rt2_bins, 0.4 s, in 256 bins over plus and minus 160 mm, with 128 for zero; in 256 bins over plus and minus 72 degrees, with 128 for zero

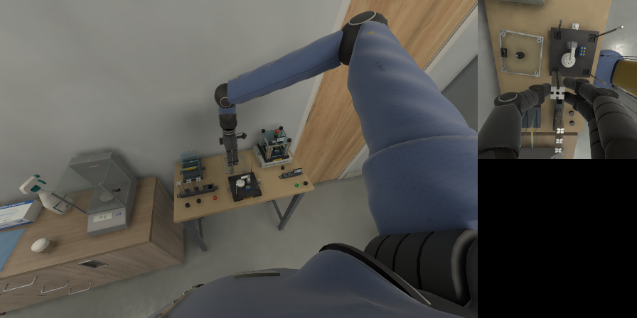R 706 -127 203, -5 0 -100, -100 0 5, 18, tips 0 -21 176, 15 19 178, -15 20 177. Base. Head -14 48. Camera 135 -25 857, 64 -16 -75, -25 -97 0

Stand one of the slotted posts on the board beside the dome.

0 127 128 81 128 128 128 249 128 128 128 128 128 128 128 128 128 128 128 128 128 128
